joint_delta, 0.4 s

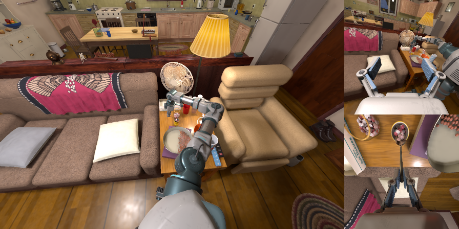R joints 108 109 -110 92 -89 77 137, 283 -667 153, 13 7 -99, -44 90 0, 8. L joints 57 43 -8 100 -53 78 -26, 476 193 531, 6 -100 -7, -98 -7 17, 96. Torso joints 295. Base. Head -72 50. Camera 62 -76 914, 19 -61 -77, -95 -31 0

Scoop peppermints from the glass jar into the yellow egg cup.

R566604503478596463378492 L495500500500499500497500 T503 B500500500 E501500
